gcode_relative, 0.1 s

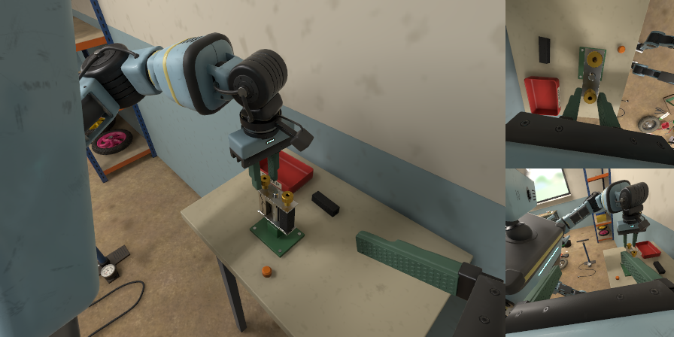R 390 -138 325, -20 94 -29, 98 21 0, 110. L 518 147 154, 1 0 -100, -100 -2 -1, 30. Base. Camera 303 -190 541, 37 65 -67, 84 -54 -7

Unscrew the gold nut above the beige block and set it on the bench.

T2 G91 G1 X0.0 Y0.0 Z0.0 A0.2 B0.1 C-11.9 S29.5
